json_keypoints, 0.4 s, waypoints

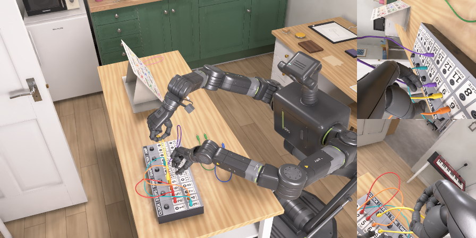R 683 -132 323, 0 0 -100, 100 -1 0, 0, tips 18 40 106, 19 52 108, 7 45 62, -10 43 56, -22 42 51. L 633 -126 138, 58 -16 -80, 27 96 0, 24, tips 15 -27 124, 23 -66 125, 7 -66 126, -10 -40 66, -22 -39 59. Base. Camera 1051 780 1213, -34 -70 -63, -87 49 -6
{"right": {"points": [683.4, -132.6, 442.8, 673.2, -131.9, 322.8, 693.2, -132.2, 322.7], "thumb": [17.9, 39.5, 106.5], "index": [19.3, 51.6, 107.7], "middle": [6.5, 45.3, 62.5], "ring": [-10.2, 42.9, 55.9], "little": [-22.2, 42.1, 51.0]}, "left": {"points": [563.4, -106.1, 233.6, 639.5, -104.6, 138.2, 627.3, -147.1, 138.1], "thumb": [15.1, -27.2, 124.3], "index": [23.2, -66.4, 125.1], "middle": [6.7, -66.4, 125.6], "ring": [-9.9, -40.2, 66.0], "little": [-21.6, -38.9, 59.2]}, "base": [0.0, 0.0, 0.000]}

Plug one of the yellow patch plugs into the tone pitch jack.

{"right": {"points": [683.9, -132.8, 442.2, 673.3, -132.0, 322.2, 693.8, -132.3, 322.2], "thumb": [20.6, 60.0, 91.6], "index": [23.0, 32.9, 93.1], "middle": [6.5, 44.6, 63.2], "ring": [-10.7, 42.3, 55.8], "little": [-21.7, 41.7, 50.8]}, "left": {"points": [557.0, -104.6, 233.2, 633.0, -103.0, 137.8, 620.8, -145.7, 137.7], "thumb": [15.3, -26.6, 124.5], "index": [24.0, -67.2, 124.9], "middle": [6.3, -66.7, 125.5], "ring": [-9.9, -40.2, 65.9], "little": [-21.1, -39.0, 58.6]}}
